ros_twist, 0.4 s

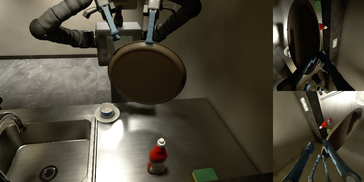R 492 -58 501, 79 25 -56, -61 17 -78, 31. L 552 82 488, 58 -22 -79, 74 -27 62, 4. Camera 1244 -113 772, -77 17 -61, 18 98 5

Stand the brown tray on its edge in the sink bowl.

right_twist: {linear: {x: -0.011, y: 0.022, z: -0.013}, angular: {x: 0.31, y: 0.32, z: -0.31}}
right_gripper: {position: 0.026}
left_twist: {linear: {x: -0.051, y: -0.074, z: 0.001}, angular: {x: 0.01, y: -0.01, z: 0.52}}
left_gripper: {position: 0.000}
